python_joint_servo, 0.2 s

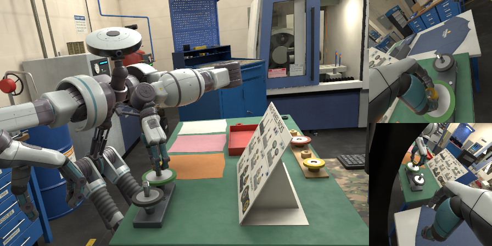R joints -10 94 52 80 127 -92 -74, 583 -656 227, 0 -1 -100, 32 95 -1, 58, tips 21 18 154, 30 97 155, 6 97 155. L joints 125 11 -90 124 59 -86 87, 504 -225 126, -3 1 -100, -88 47 4, 31, tips 22 -30 154, 30 -81 154, 6 -82 154. Torso joints 382. Base. Camera 1184 -946 546, -57 77 -28, 82 57 -11
right.servo_j([-0.170, 1.648, 0.914, 1.399, 2.218, -1.613, -1.283])
right.gripper.move(0.058)
right.move_thumb(0.021, 0.018, 0.154)
right.move_index(0.030, 0.097, 0.155)
right.move_middle(0.006, 0.097, 0.155)
left.servo_j([2.190, 0.189, -1.565, 2.157, 1.036, -1.493, 1.511])
left.gripper.move(0.031)
left.move_thumb(0.022, -0.030, 0.154)
left.move_index(0.030, -0.081, 0.154)
left.move_middle(0.006, -0.082, 0.154)
torso.move(0.382)
base.move(0.000, 0.000, 0.000)

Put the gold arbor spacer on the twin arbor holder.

right.servo_j([-0.171, 1.649, 0.914, 1.398, 2.219, -1.613, -1.284])
right.gripper.move(0.059)
right.move_thumb(0.022, 0.018, 0.154)
left.servo_j([2.181, 0.188, -1.574, 2.155, 1.022, -1.490, 1.512])
left.gripper.move(0.016)
left.move_thumb(0.023, -0.042, 0.151)
left.move_index(0.030, -0.076, 0.153)
left.move_middle(0.007, -0.078, 0.153)
